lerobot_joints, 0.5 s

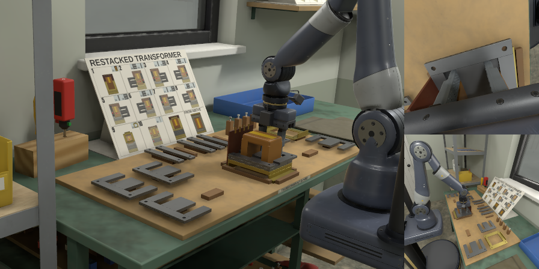R joints 5 20 116 0 44 -96, 369 -25 940, 0 0 -100, -100 -1 0, 44. Torso joints 517. Base. Camera -356 1169 1375, 60 -75 -28, -77 -64 6
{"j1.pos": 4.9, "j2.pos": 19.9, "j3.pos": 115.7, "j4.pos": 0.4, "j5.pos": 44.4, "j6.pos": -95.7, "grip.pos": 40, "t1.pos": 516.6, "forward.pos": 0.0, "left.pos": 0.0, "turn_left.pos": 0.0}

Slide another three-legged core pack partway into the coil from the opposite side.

{"j1.pos": 5.0, "j2.pos": 20.0, "j3.pos": 115.6, "j4.pos": 0.4, "j5.pos": 44.3, "j6.pos": -95.8, "grip.pos": 53, "t1.pos": 516.7, "forward.pos": 0.0, "left.pos": 0.0, "turn_left.pos": 0.0}
